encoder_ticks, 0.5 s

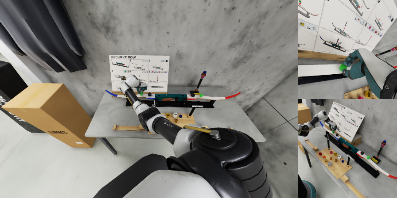R joints 46 3 47 -32 -75 66, 629 -354 157, 0 -1 -100, 43 -90 1, 12, tips 15 32 125, 24 59 126, 7 59 126, -10 40 66, -21 39 59. Torso joints 442. Base. Head -34 47. Camera 59 -49 756, 56 -38 -73, -57 -82 0
2567,2081,2580,1680,1190,2804,12,15,32,125,24,59,126,7,59,126,-10,40,66,-21,39,59,442,0,0,2048,1656,2582

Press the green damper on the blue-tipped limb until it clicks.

2567,2081,2556,1677,1209,2817,7,15,36,125,24,58,126,6,58,125,-10,41,66,-21,39,60,442,0,0,2048,1656,2582
